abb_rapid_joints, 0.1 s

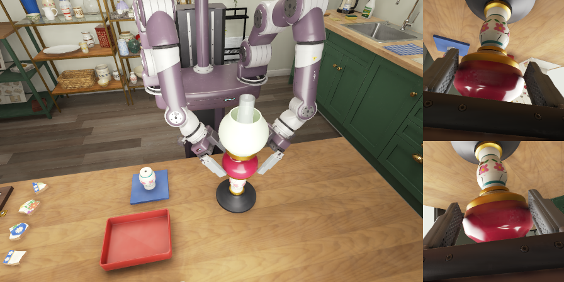R joints -9 9 53 102 105 35 -156, 406 -6 978, 27 61 -75, -91 41 0, 94. L joints 8 29 26 111 -102 -42 21, 417 91 977, 14 -65 -75, 98 20 1, 94. Torso joints 772. Base. Camera 901 -139 1525, -73 13 -67, 18 98 0
T_ROB_R: MoveAbsJ [-9.4,8.9,53.1,102.0,104.7,35.0,-156.4], vmax, fine, tool0;
T_ROB_R: g_MoveTo 94.0;
T_ROB_L: MoveAbsJ [8.2,28.6,26.2,110.7,-102.2,-42.5,21.1], vmax, fine, tool0;
T_ROB_L: g_MoveTo 94.0;
Set_torso [772.1];
Set_base [0.0,0.0,0.0];

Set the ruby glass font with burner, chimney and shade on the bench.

T_ROB_R: MoveAbsJ [-10.1,9.3,53.2,101.3,105.3,35.2,-156.2], vmax, fine, tool0;
T_ROB_L: MoveAbsJ [7.4,28.6,26.4,110.6,-101.3,-42.8,20.9], vmax, fine, tool0;
Set_base [0.1,0.1,0.0];
